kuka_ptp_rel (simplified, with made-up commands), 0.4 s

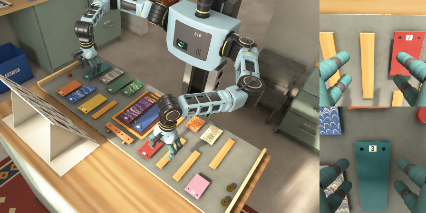R joints 120 80 -124 109 93 -85 118, 422 -388 59, 0 0 -100, 0 -100 0, 64, tips 19 -40 131, 19 40 131, -19 40 131, -19 -40 131. L joints 91 35 -88 70 -90 93 -55, 578 216 83, 0 0 -100, 1 -100 0, 63, tips 19 40 131, 19 -39 131, -19 -39 131, -19 39 131. Torso joints 657. Base. Camera 1044 506 862, -57 -40 -71, -63 78 6

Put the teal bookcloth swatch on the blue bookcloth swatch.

R: PTP_REL {A1 -0.60, A2 0.19, A3 -0.33, A4 0.08, A5 -0.48, A6 0.80, A7 -0.07}
R: GRIP(63.7)
L: GRIP(63.3)
